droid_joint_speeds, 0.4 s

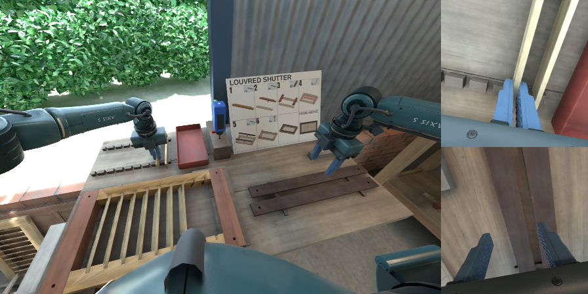R joints 99 77 -104 110 -90 85 -62, 399 -384 106, -1 0 -100, -100 -8 0, 60. L joints 90 22 -110 61 -80 72 -138, 584 168 33, 0 0 -100, 8 -100 0, 6. Torso joints 409. Base. Head -9 43. Camera 111 -12 493, 72 -11 -68, -15 -99 0

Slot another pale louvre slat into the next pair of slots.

[0.00, 0.00, 0.00, 0.00, 0.00, 0.00, 0.00, 0.46, 0.23, 0.02, -0.03, 0.44, -0.05, 0.22, 0.40, 1.00, 0.000, 0.000, 0.000, 0.000, 0.00, 0.00]
